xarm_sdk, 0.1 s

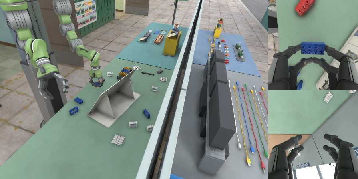R 563 -500 356, 63 -39 -67, 73 59 34, 60, tips 18 -38 146, 18 38 147, -18 38 147, -18 -38 147. L 484 -37 76, 0 0 -100, 99 17 0, 56, tips 18 35 146, 18 -38 146, -18 -5 139, -18 5 139. Base. Camera 1110 -963 880, -25 75 -61, 94 35 5
right.set_servo_cartesian([563.0, -500.3, 356.3, 152.8, 41.1, 110.0])
right.set_gripper_position(404)
right.move_thumb(18.4, -38.3, 146.5)
right.move_index(18.4, 37.7, 146.6)
right.move_middle(-18.4, 37.7, 146.6)
right.move_ring(-18.4, -37.8, 146.5)
left.set_servo_cartesian([483.8, -37.3, 76.1, -179.9, -0.1, 99.6])
left.set_gripper_position(379)
left.move_thumb(18.4, 34.6, 146.2)
left.move_index(18.4, -37.7, 146.5)
left.move_middle(-18.4, -5.2, 139.2)
left.move_ring(-18.4, 4.8, 138.9)
base.move(0.0, 0.0, 0.0)

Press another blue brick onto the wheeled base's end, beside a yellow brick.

right.set_servo_cartesian([562.7, -500.3, 356.5, 152.9, 41.2, 110.1])
right.move_thumb(18.4, -38.5, 146.5)
right.move_index(18.4, 38.0, 146.6)
right.move_middle(-18.4, 38.0, 146.6)
right.move_ring(-18.4, -38.1, 146.6)
left.set_servo_cartesian([492.1, -18.4, 78.4, -179.9, -0.1, 98.8])
left.set_gripper_position(282)
left.move_thumb(18.4, -5.4, 131.2)
left.move_index(18.4, 17.8, 121.4)
left.move_middle(-18.4, 15.4, 127.0)
left.move_ring(-18.4, -16.0, 126.9)
